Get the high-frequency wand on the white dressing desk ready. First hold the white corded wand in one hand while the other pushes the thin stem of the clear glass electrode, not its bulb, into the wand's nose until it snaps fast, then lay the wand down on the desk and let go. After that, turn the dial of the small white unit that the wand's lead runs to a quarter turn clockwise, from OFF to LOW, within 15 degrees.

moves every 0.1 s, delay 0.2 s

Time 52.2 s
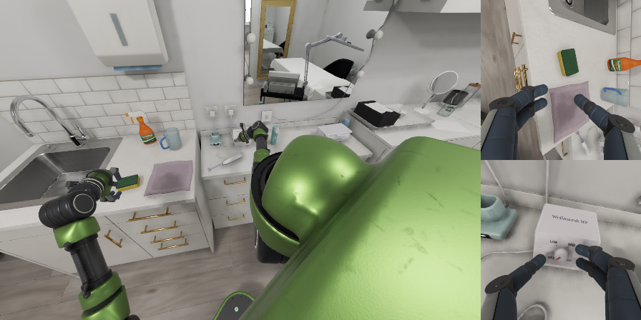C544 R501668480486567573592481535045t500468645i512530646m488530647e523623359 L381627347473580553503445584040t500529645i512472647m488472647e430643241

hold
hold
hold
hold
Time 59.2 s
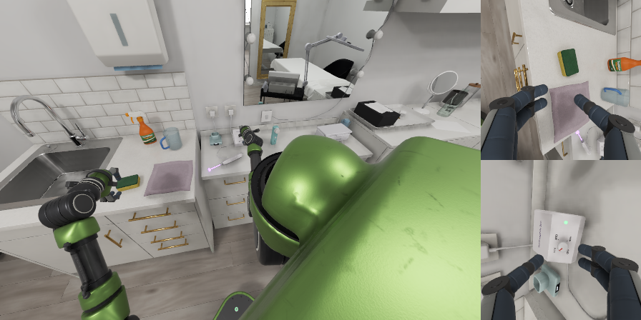C544 R504658473488572568536567435052t500465645i512534646m488534647e519644338 L381627347473580553503445584040t500529645i512472647m488472647e430643241

R513470488491501495500
R509481491
hold
L500499498
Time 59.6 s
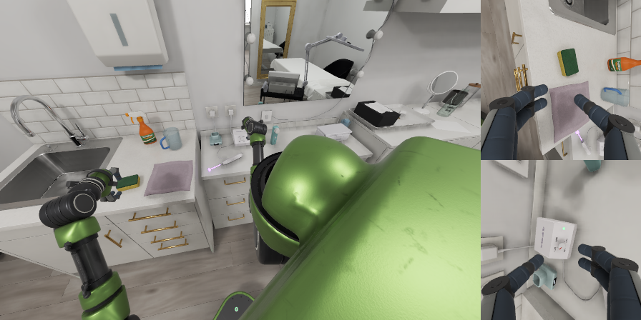C544 R509646468494580559540556428052t500465645i512534646m488534647e521642341 L381627347473580553503445584040t500529645i512472647m488472647e430643241

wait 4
R499499499
hold
hold
hold
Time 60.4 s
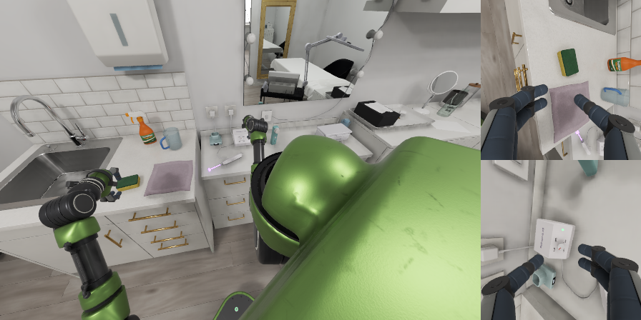C544 R510644467494581558540555427052t500465645i512534646m488534647e521641342 L381627347473580553503445584040t500529645i512472647m488472647e430643241

hold
hold
hold
hold
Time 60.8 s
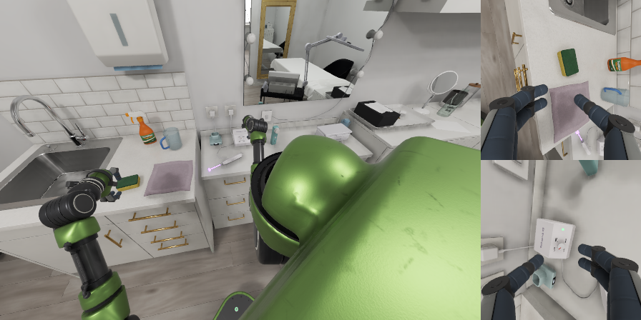C544 R509644468494581558540555427052t500465645i512534646m488534647e521641342 L381627347473580553503445584040t500529645i512472647m488472647e430643241

hold
hold
hold
hold
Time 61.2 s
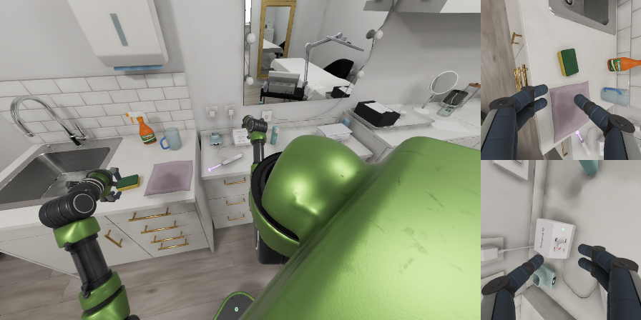C544 R509644468494581558540555427052t500465645i512534646m488534647e521641342 L381627347473580553503445584040t500529645i512472647m488472647e430643241

done
